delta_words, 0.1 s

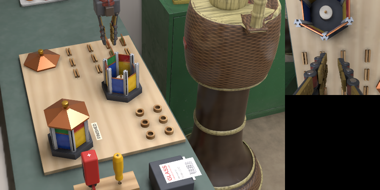R -133 1023 1549, 0 100 0, -95 0 -31, 22. Base. Camera 2111, 0 65 76, 100 0 0

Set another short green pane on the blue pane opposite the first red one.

R right 1 down 20 away 48 tipaway 0
